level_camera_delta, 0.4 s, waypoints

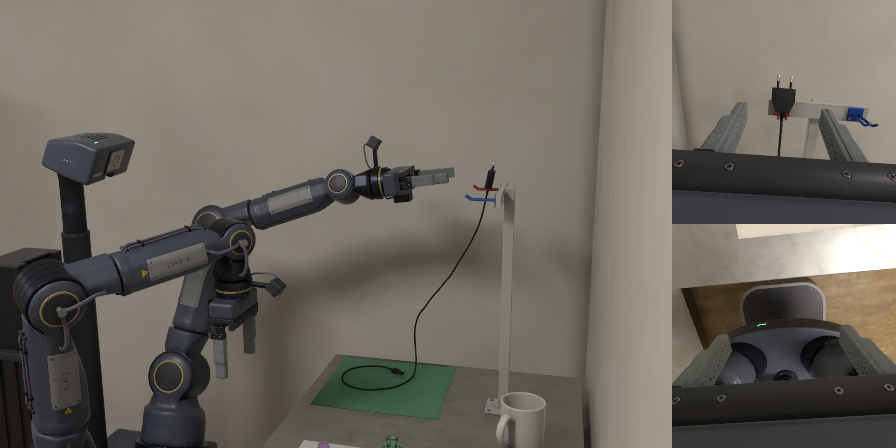R -189 510 1268, 0 100 0, -29 0 -96, 110. L 223 218 1523, 95 -14 -29, -29 0 -96, 72. Base. Camera 692, 0 20 98, 100 2 0

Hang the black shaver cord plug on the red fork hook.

R500501500500500500500 L464500512500500499500 B500500500
